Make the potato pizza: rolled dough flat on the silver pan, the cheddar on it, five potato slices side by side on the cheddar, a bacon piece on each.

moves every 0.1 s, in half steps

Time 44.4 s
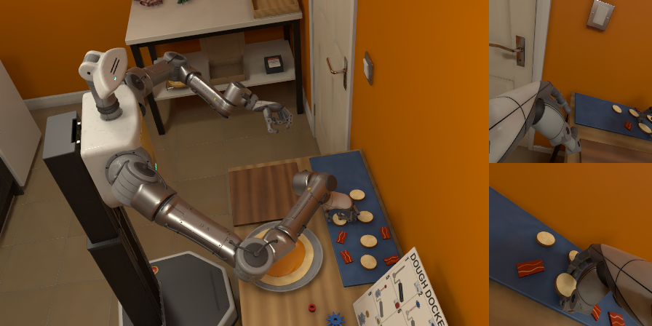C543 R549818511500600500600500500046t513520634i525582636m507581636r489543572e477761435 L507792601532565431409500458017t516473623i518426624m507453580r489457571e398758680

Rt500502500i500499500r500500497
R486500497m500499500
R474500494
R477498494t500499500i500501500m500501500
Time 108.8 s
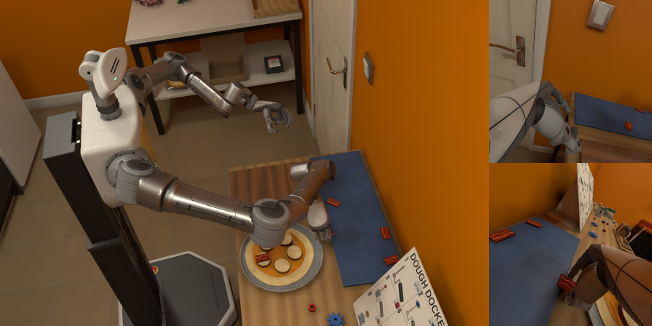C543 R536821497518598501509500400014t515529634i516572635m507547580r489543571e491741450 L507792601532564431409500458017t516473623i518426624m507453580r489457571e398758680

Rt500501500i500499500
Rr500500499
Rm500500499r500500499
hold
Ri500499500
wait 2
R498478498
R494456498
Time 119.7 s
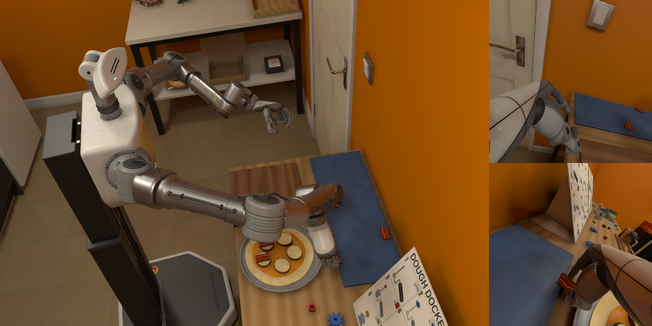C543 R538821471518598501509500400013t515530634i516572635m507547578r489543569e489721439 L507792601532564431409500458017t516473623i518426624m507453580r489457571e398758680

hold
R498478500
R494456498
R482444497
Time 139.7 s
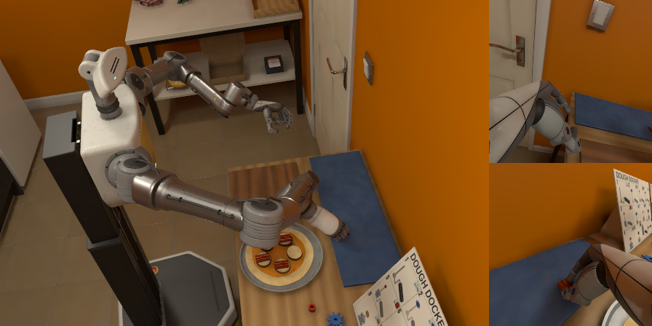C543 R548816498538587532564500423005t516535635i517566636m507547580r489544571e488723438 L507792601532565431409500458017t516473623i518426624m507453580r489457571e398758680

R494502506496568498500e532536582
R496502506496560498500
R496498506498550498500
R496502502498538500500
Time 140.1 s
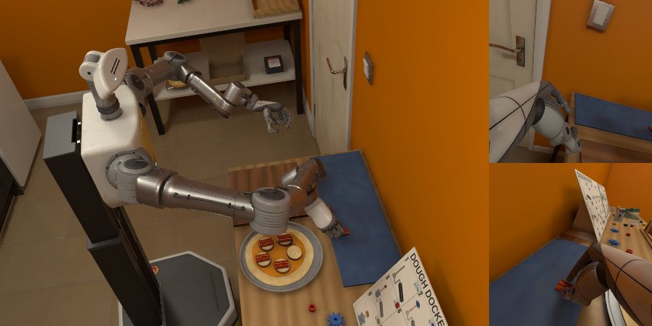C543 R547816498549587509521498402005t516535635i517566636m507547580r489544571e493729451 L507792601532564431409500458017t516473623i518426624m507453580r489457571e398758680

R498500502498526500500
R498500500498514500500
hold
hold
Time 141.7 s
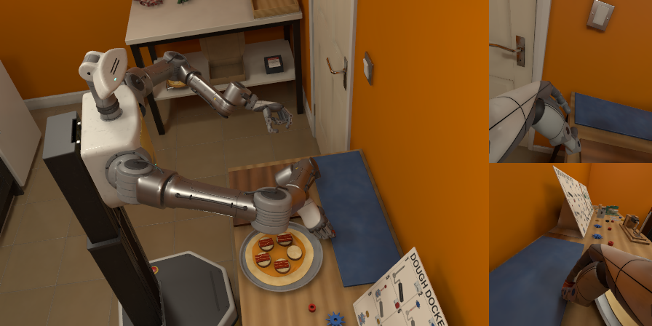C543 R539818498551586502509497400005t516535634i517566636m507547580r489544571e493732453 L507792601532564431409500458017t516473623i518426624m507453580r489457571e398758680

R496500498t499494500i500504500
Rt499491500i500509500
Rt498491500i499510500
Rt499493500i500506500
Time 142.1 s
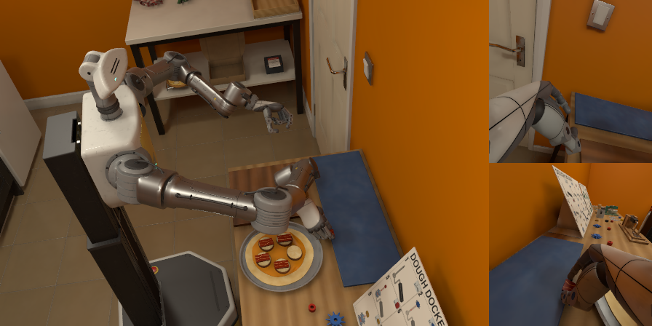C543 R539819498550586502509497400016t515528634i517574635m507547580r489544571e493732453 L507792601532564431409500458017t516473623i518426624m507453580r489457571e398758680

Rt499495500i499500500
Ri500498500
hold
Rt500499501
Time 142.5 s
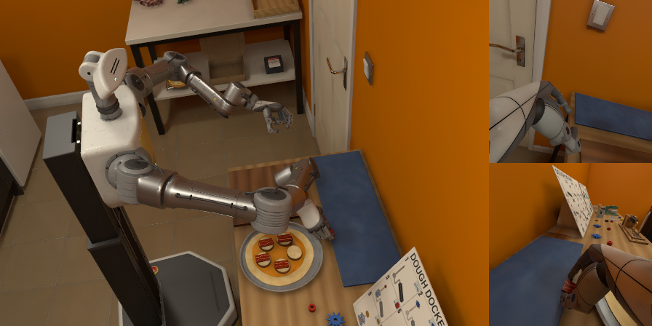C543 R539819498550586502509497400019t514525633i516574635m507547580r489544571e493732453 L507792601532564431409500458017t516473623i518426624m507453580r489457571e398758680

R498498500500500506500i500499500m499500499r500500499
R496498500501500516500
R494498498500500524500t500501500i500499500m500500499r500500499
R494496498500500530500m500500499r500500499
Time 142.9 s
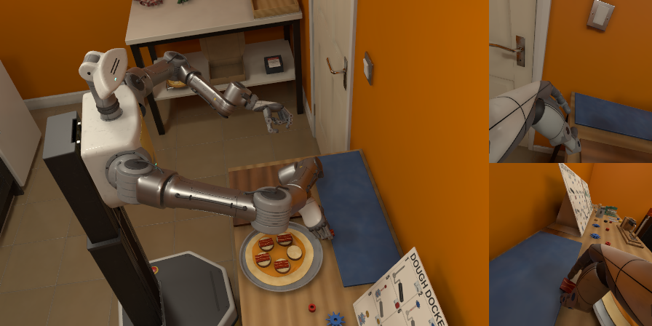C543 R538819498539592502509498400019t514525634i517573635m507547579r489544570e493731453 L507792601532564431409500458017t516473623i518426624m507453580r489457571e398758680

R494496498500500534500
R494498498500500532500t500502500i499501500m500500501r500500501
R494504498500500524500
R496512498499500516500i500501500
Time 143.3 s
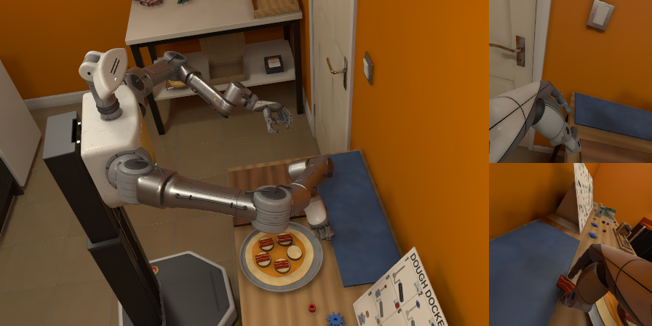C543 R536819498520598502509500400017t515527634i516574635m507547580r489544571e493731453 L507792601532564431409500458017t516473623i518426624m507453580r489457571e398758680

R498514498
R498508498500500504500
hold
hold
hold
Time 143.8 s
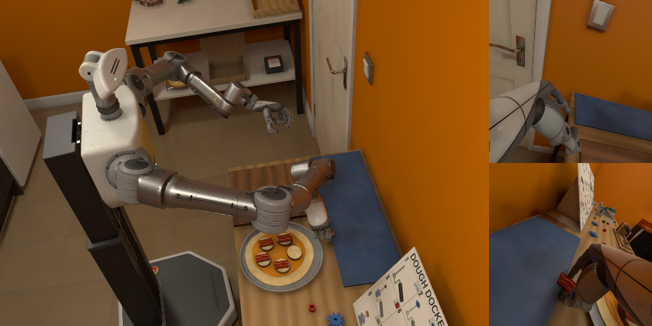C543 R536821498517598502509500400017t515527634i517574635m507547580r489544571e493732454 L507792601532564431409500458017t516473623i518426624m507453580r489457571e398758680

Rt501503500i500497500
Rt500501500i500499500
Rt500501500i500499500m500500499r500500499
Rt500501500i499498500m500500501r500499500
Ri500499500m500501500
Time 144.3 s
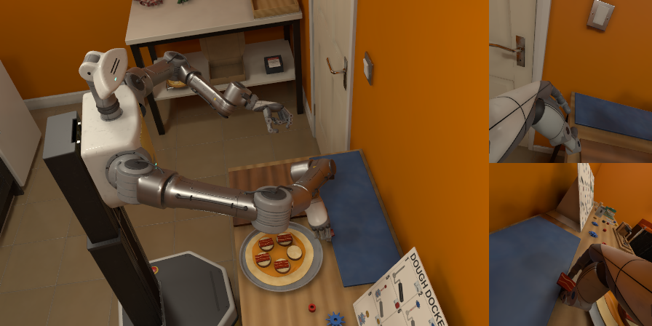C543 R536821498517598502509500400014t515529634i516573635m507547579r489544571e493732454 L507792601532564431409500458017t516473623i518426624m507453580r489457571e398758680

Ri500499500r500500499
Rt500502500i500498500r500501500
Rt500501500
Rm500500499r500500499
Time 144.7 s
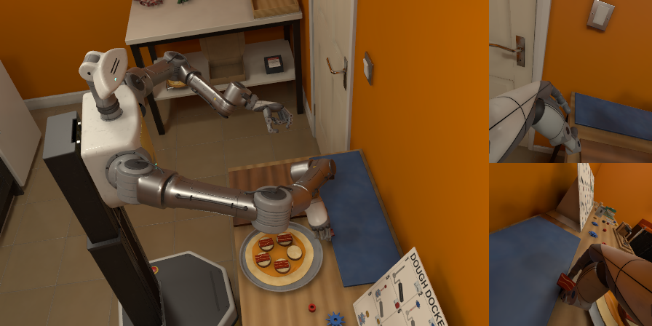C543 R536821498517598502509500400013t515530634i516571636m507548579r489544571e493732454 L507792601532564431409500458017t516473623i518426624m507453580r489457571e398758680

Rt500501500i500498500
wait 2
Rt500502500i500497499
R498488500
R498470500
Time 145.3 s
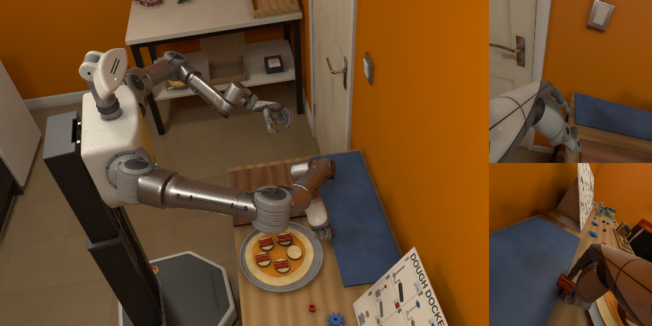C543 R536821498517598502509500400012t515530634i516570635m507547578r489544569e493732454 L507792601532564431409500458017t516473623i518426624m507453580r489457571e398758680

R494454496
R485450493
R469458480
R446474468500500502500
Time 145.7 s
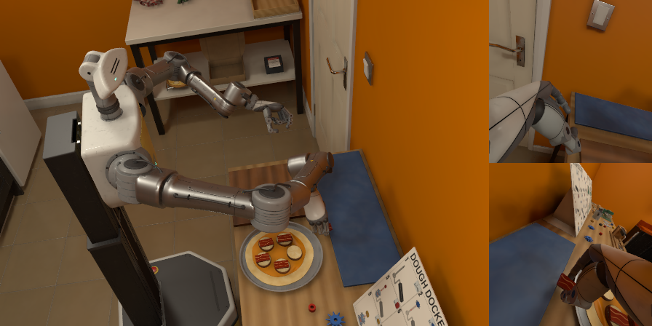C543 R533812496518598502509500400012t515530635i516570635m507547578r489544569e493726450 L507792601532564431409500458017t516473623i518426624m507453580r489457571e398758680

R429486455
R422494451498500504500
R420494449
R420496451
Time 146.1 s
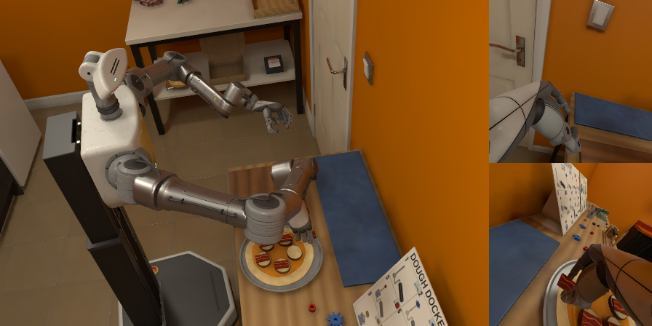C543 R518810487517599502510500400012t515530635i516570635m507547578r489544569e488723439 L507792601532564431409500458017t516473623i518426624m507453580r489457571e398758680

R431502457500502504500
R448512468
R467524480498500504500
R483532491
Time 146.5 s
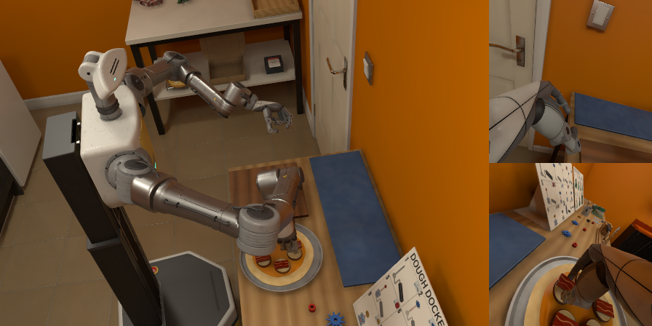C543 R507812480515599502509500400012t515530635i516570635m507547578r489544569e485724432 L507792601532564431409500458017t516473623i518426624m507453580r489457571e398758680

R494528496
hold
hold
hold
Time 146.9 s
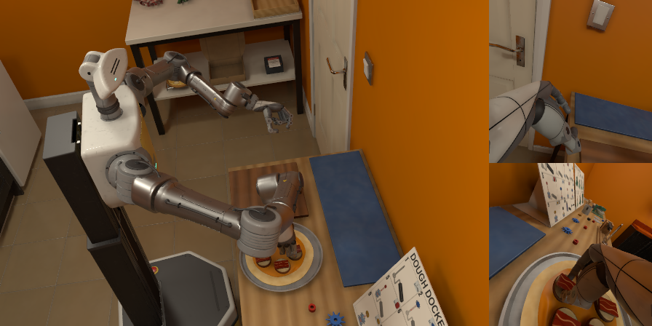C543 R506816480514599501509500400012t515530635i516570635m507547578r489544569e485726432 L507792601532564431409500458017t516473623i518426624m507453580r489457571e398758680

hold
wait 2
R500500502
hold
R498498500
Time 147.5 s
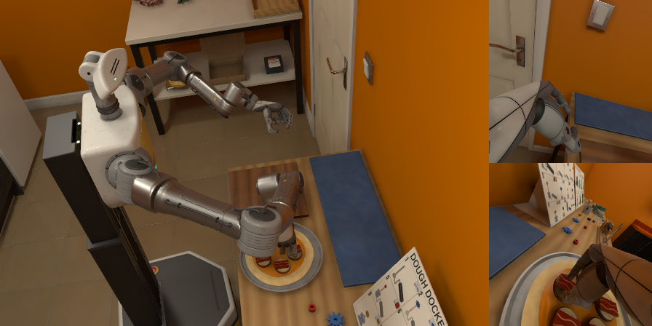C543 R507816480514599501509500400012t515530635i516570635m507547578r489544569e485726433 L507792601532565431409500458017t516473623i518426624m507453580r489457571e398758680

hold
hold
hold
Rt500501500i500501500
Rt500498500i500503500m500500501r500500501
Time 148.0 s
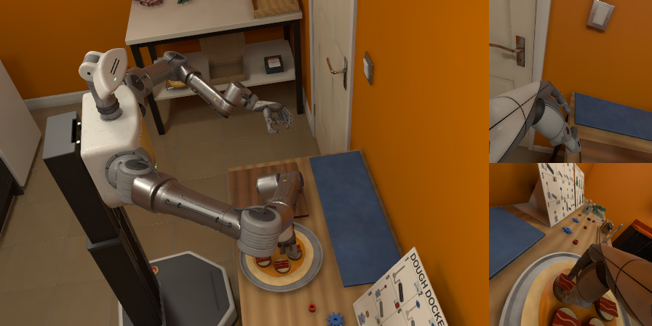C543 R507816480514599501509500400012t515530635i516571635m507547578r489544569e485726433 L507792601532565431409500458017t516473623i518426624m507453580r489457571e398758680

Rt500497500i500504500m500500502r500500502
Rt500497500i500504500
hold
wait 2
R498496500
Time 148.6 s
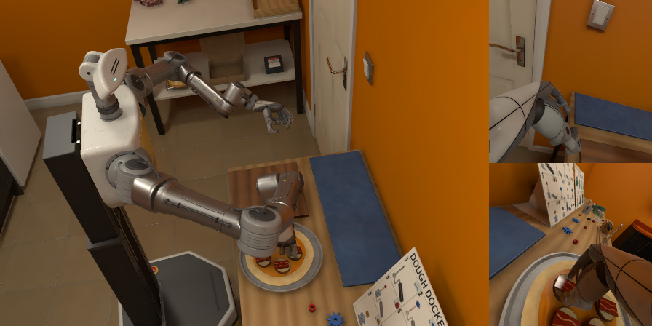C543 R507816480514599501509500400018t515527635i517575635m507547580r489544571e485726433 L507792601532564431409500458017t516473623i518426624m507453580r489457571e398758680

R498478500
R498458498502500498500t500499500
R495442486501498492500t499495500i499504500
R492436472503494486500t499492499i500507500
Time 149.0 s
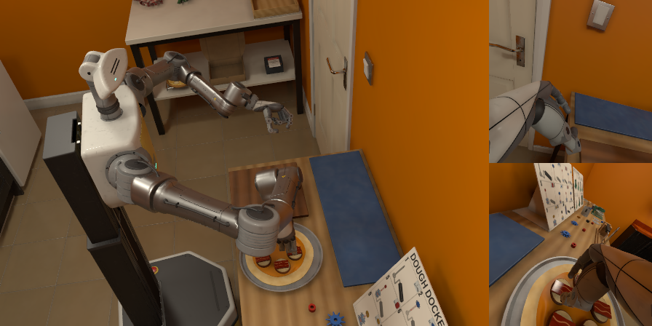C543 R507810480515599502509500400018t515527635i517575635m507547580r489544571e484721430 L507792601532564431409500458017t516473623i518426624m507453580r489457571e398758680

R489442461504492478500t499492499i500508500
R489454453506490472500t499495500
R490462449506488470500
R490462447506488470500
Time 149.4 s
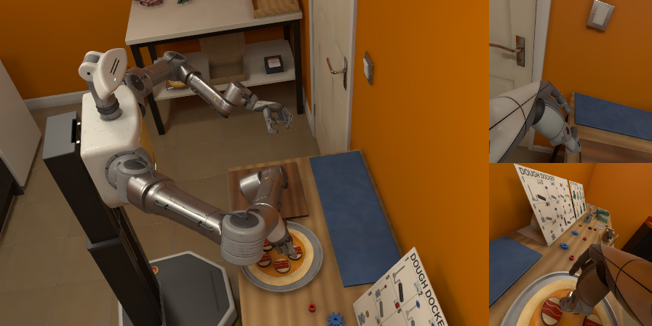C543 R506798471534594508517502401031t513518634i516584635m507547580r489544571e475713418 L507792601532564431409500458017t516473623i518426624m507453580r489457571e398758680

R488462447504490468500
R488464449504490470500
R489470459504492474500
R492476468505494480500
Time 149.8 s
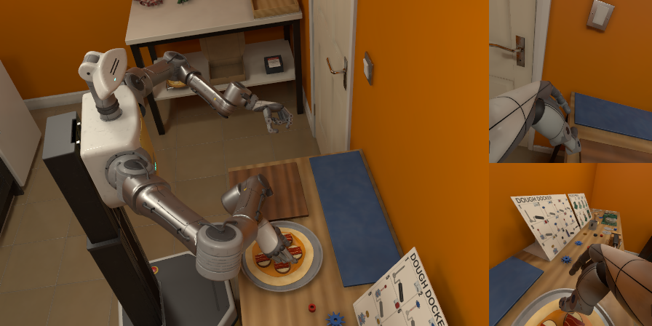C543 R505792462550586513524501403032t513518634i516584635m507547580r489544571e463708407 L507792601532564431409500458017t516473623i518426624m507453580r489457571e398758680

R495486482
R498494494500498496500
hold
hold
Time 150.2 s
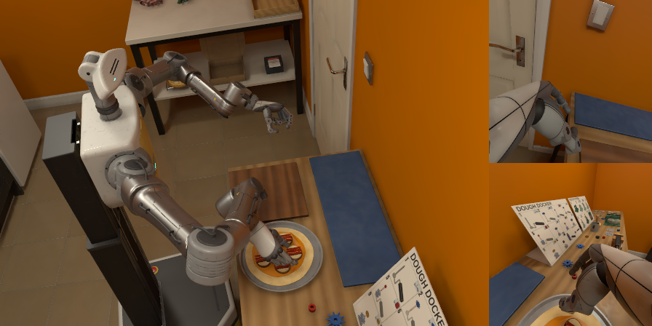C543 R504789459556582515527500404032t513518634i516584635m507547580r489544571e460707404 L507792601532565431409500458017t516473623i518426624m507453580r489457571e398758680

hold
hold
hold
hold
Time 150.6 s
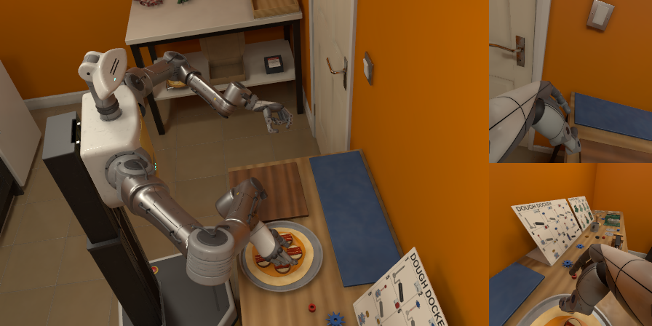C543 R504789459556582515526500404032t513518634i516584635m507547580r489544571e460707404 L507792601532565431409500458017t516473623i518426624m507453580r489457571e398758680

hold
hold
hold
hold
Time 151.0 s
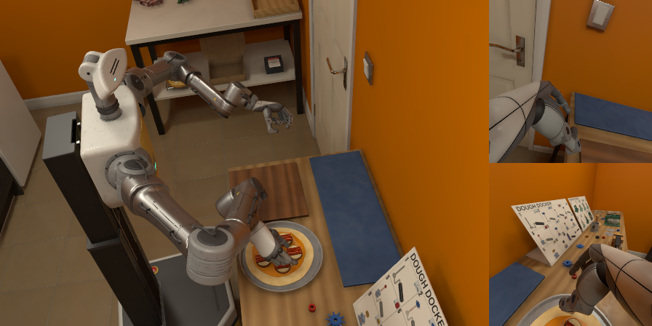C543 R504789459556582515526500404032t513518634i516584635m507547580r489544571e460707404 L507792601532565431409500458017t516473623i518426624m507453580r489457571e398758680

done
